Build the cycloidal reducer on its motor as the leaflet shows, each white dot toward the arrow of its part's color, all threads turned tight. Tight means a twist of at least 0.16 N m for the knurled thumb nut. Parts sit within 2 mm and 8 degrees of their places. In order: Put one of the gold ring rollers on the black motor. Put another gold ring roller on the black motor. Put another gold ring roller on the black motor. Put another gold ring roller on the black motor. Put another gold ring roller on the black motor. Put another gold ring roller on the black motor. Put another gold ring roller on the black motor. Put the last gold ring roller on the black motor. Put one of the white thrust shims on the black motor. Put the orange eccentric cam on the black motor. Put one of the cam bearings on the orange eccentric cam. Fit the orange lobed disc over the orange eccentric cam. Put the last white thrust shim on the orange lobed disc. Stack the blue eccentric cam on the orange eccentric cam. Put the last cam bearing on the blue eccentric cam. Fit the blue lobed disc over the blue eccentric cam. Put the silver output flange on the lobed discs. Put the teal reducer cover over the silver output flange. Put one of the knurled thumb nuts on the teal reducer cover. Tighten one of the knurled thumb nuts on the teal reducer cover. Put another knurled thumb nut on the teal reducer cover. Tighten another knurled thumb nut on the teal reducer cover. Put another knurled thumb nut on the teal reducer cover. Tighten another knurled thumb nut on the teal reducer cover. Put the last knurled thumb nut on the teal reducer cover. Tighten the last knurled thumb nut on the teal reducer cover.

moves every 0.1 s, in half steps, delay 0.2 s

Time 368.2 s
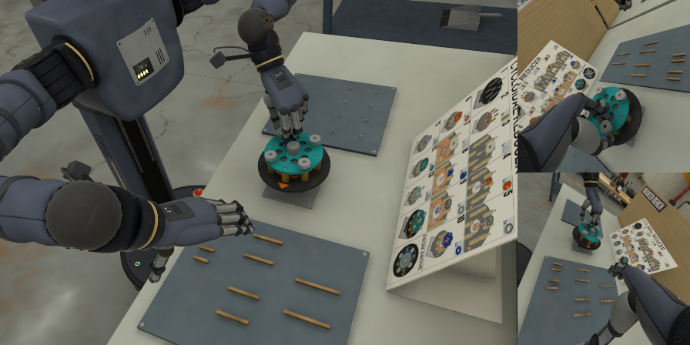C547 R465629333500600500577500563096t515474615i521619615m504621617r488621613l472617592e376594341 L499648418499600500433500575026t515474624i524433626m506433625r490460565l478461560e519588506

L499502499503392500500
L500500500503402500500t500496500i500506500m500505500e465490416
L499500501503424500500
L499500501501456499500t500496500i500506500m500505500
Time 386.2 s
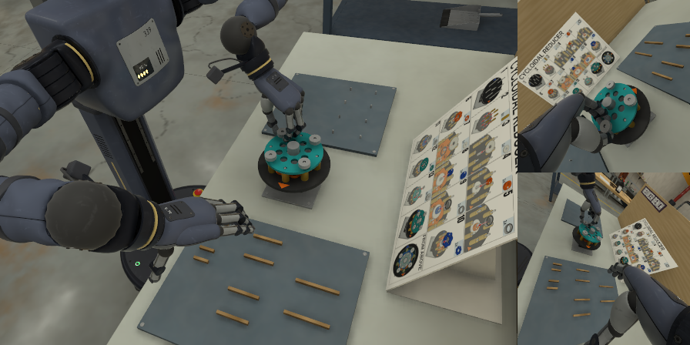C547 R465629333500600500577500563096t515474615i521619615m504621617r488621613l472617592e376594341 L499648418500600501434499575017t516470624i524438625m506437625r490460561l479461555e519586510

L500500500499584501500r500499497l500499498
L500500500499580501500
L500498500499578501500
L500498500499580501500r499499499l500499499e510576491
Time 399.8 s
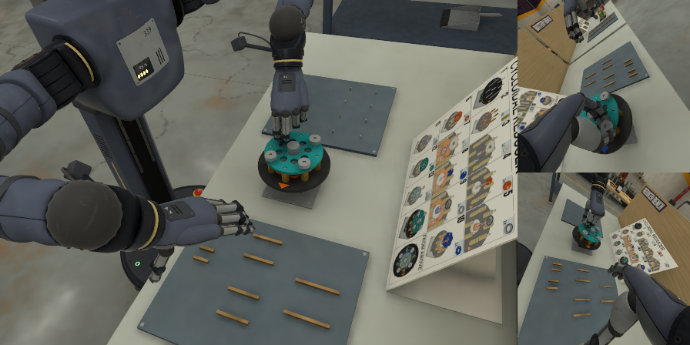C547 R465629333500600500577500563096t515474615i521619615m504621617r488621613l472617592e376594341 L499648418500600500514500599014t521468624i523438625m505440624r490457556l478458551e521594519

L497502500500536500500t491470487m501509496
L497502500501536501500
L497502500501538501500t489470487
L497502500500538500500
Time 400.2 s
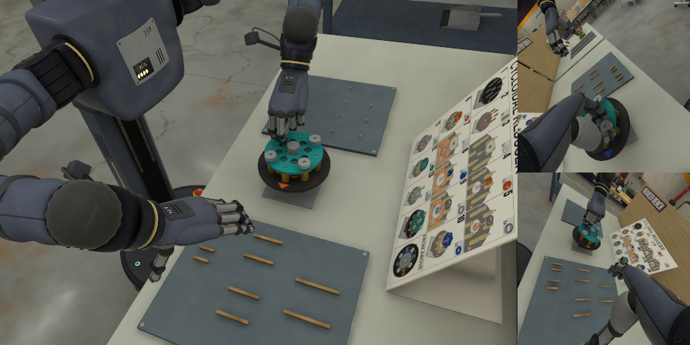C547 R465629333500600500577500563096t515474615i521619615m504621617r488621613l472617592e376594341 L499648418500600500539500592014t522468624i523438625m506441624r490457556l478458551e521598517

L497502500500538500500
L499502499500538500500t487470486i499513495
L500502497500536500500e499512472
L500502497500536500500t485471486i498511496m500512494
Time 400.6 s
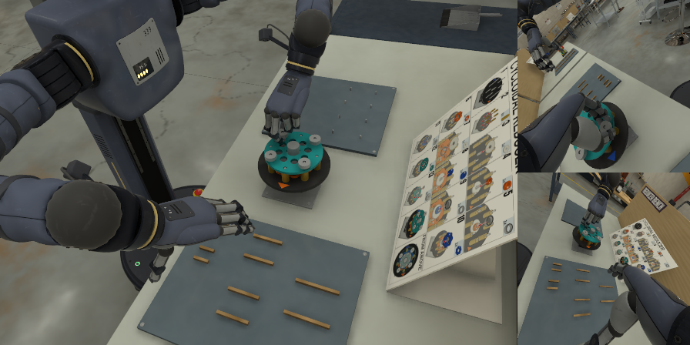C547 R465629333500600500577500563096t515474615i521619615m504621617r488621613l472617592e376594341 L499648418500600500562500578013t522467624i523440624m506439624r490457556l478458551e522603513

L500502497500538500500
L505502493500538500500t486473487i498507498
L508502491500536500500
L506502489500534500500t499472487i499508497m500515494e494500463
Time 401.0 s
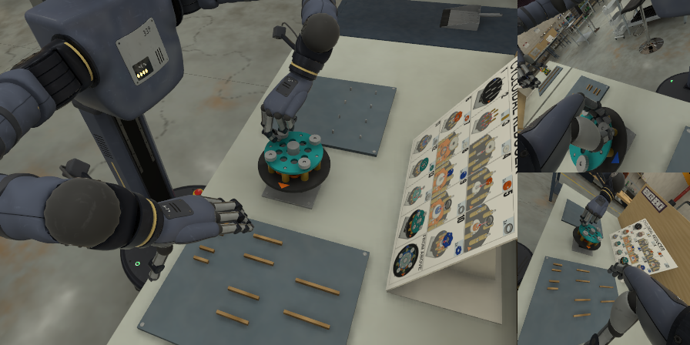C547 R465628334500600500577500563096t515474615i521619615m504621617r488621613l472617592e376594341 L498649419500600500581500559009t520465623i523445623m506438624r490457556l478458551e521605507

L505500490499526499500
L505500490
hold
L506500495500500500500t493481491i498509497m500513494
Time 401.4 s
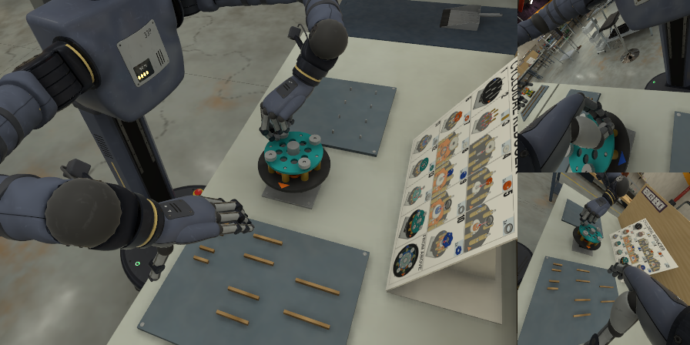C547 R465629333500600500578500563096t515474615i521619615m504621617r488621613l472617592e376595341 L498649418500600500592500540000t526455620i523445623m506441624r490457556l478458551e520605503

hold
L500502497500500500500
L501502499t493480490i497511496m499514494
hold
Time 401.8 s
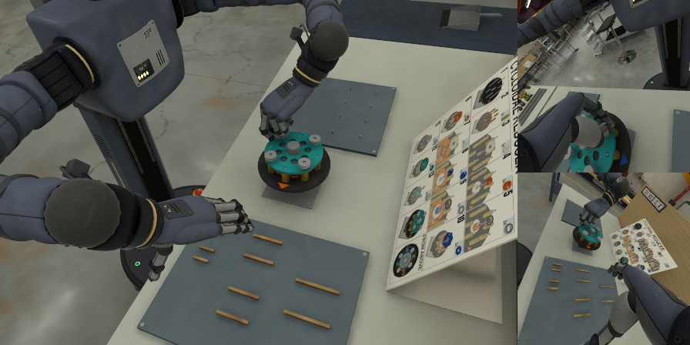C547 R465628333500600500578500563096t515474615i521619615m504621617r488621613l472617592e376595341 L498649418499600500592501539000t527455620i524445623m507441624r490457556l478458551e520606502

Lt493479490m499514494
hold
L501500499500500500500
hold
hold
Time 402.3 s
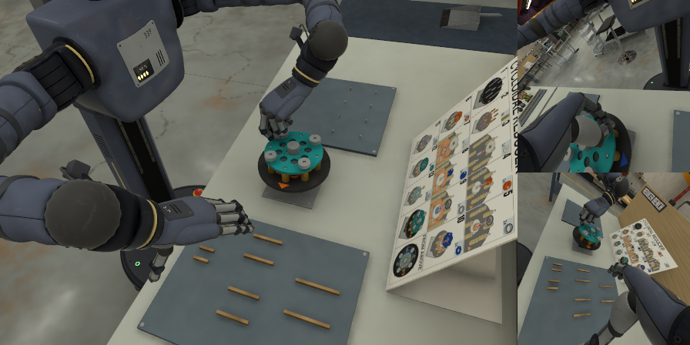C547 R465629333500600500577500563096t515474615i521619615m504621617r488621613l472617592e376595341 L497649418499600499592501539000t527455621i522446624m507442625r490457556l478458551e520606503

hold
Lt495481491i499510496
Lt495493496i500502498m499507496r500501502l500501501
Lt492513502i501490501m500495500r500503505l501502506
Lt490526504i501486501m499487501r500501506l501502505
